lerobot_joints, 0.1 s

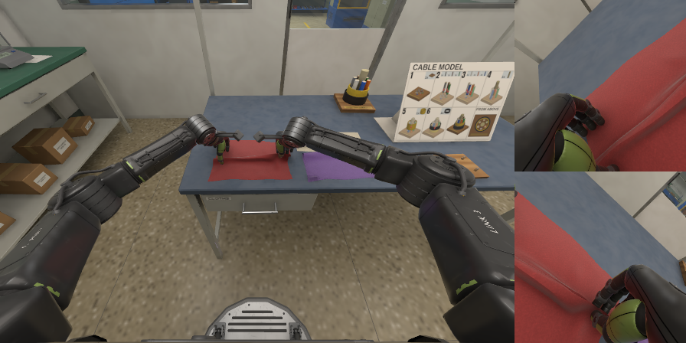R joints 75 25 -84 81 42 -65 61, 625 -87 829, 6 -1 -100, 100 5 6, 0, tips 16 45 121, 21 59 125, 4 60 124, -13 56 122, -28 57 109. L joints 65 26 -66 75 41 -65 41, 641 131 815, 1 0 -100, -99 11 -1, 56, tips 15 -12 124, 21 -82 125, 4 -84 125, -13 -80 121, -28 -81 109. Torso joints 352. Base. Head 0 48. Camera 102 0 1319, 67 0 -74, 0 -100 0
{"right_j1.pos": 75.0, "right_j2.pos": 25.2, "right_j3.pos": -83.6, "right_j4.pos": 81.1, "right_j5.pos": 41.9, "right_j6.pos": -65.3, "right_j7.pos": 60.8, "right_grip.pos": 0, "right_thumb_x.pos": 16.4, "right_thumb_y.pos": 45.0, "right_thumb_z.pos": 121.3, "right_index_x.pos": 20.6, "right_index_y.pos": 59.4, "right_index_z.pos": 125.2, "right_middle_x.pos": 4.2, "right_middle_y.pos": 59.5, "right_middle_z.pos": 124.4, "right_ring_x.pos": -12.8, "right_ring_y.pos": 55.6, "right_ring_z.pos": 121.6, "right_little_x.pos": -27.9, "right_little_y.pos": 57.4, "right_little_z.pos": 109.4, "left_j1.pos": 64.9, "left_j2.pos": 26.4, "left_j3.pos": -66.3, "left_j4.pos": 75.3, "left_j5.pos": 41.5, "left_j6.pos": -65.3, "left_j7.pos": 40.9, "left_grip.pos": 58, "left_thumb_x.pos": 15.0, "left_thumb_y.pos": -12.2, "left_thumb_z.pos": 124.5, "left_index_x.pos": 21.1, "left_index_y.pos": -82.0, "left_index_z.pos": 125.2, "left_middle_x.pos": 3.7, "left_middle_y.pos": -83.8, "left_middle_z.pos": 125.4, "left_ring_x.pos": -12.7, "left_ring_y.pos": -80.2, "left_ring_z.pos": 121.3, "left_little_x.pos": -27.6, "left_little_y.pos": -81.5, "left_little_z.pos": 109.2, "t1.pos": 352.1, "forward.pos": 0.0, "left.pos": 0.0, "turn_left.pos": 0.0, "pan.pos": 0.1, "tilt.pos": 48.0}

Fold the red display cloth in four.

{"right_j1.pos": 75.0, "right_j2.pos": 25.1, "right_j3.pos": -83.6, "right_j4.pos": 81.0, "right_j5.pos": 42.0, "right_j6.pos": -65.3, "right_j7.pos": 60.8, "right_grip.pos": 0, "right_thumb_x.pos": 17.6, "right_thumb_y.pos": 58.1, "right_thumb_z.pos": 115.2, "right_index_x.pos": 20.6, "right_index_y.pos": 48.9, "right_index_z.pos": 121.7, "right_middle_x.pos": 4.4, "right_middle_y.pos": 55.0, "right_middle_z.pos": 122.6, "right_ring_x.pos": -12.8, "right_ring_y.pos": 56.4, "right_ring_z.pos": 121.7, "right_little_x.pos": -27.8, "right_little_y.pos": 57.3, "right_little_z.pos": 109.4, "left_j1.pos": 64.4, "left_j2.pos": 27.0, "left_j3.pos": -66.3, "left_j4.pos": 76.3, "left_j5.pos": 41.0, "left_j6.pos": -65.3, "left_j7.pos": 41.5, "left_grip.pos": 26, "left_thumb_x.pos": 16.5, "left_thumb_y.pos": -35.7, "left_thumb_z.pos": 120.9, "left_index_x.pos": 21.1, "left_index_y.pos": -69.3, "left_index_z.pos": 124.2, "left_middle_x.pos": 3.7, "left_middle_y.pos": -75.6, "left_middle_z.pos": 124.4, "left_ring_x.pos": -12.7, "left_ring_y.pos": -76.4, "left_ring_z.pos": 121.3, "left_little_x.pos": -27.6, "left_little_y.pos": -78.7, "left_little_z.pos": 109.2, "t1.pos": 352.1, "forward.pos": 0.1, "left.pos": -0.1, "turn_left.pos": 0.0, "pan.pos": 0.1, "tilt.pos": 48.0}
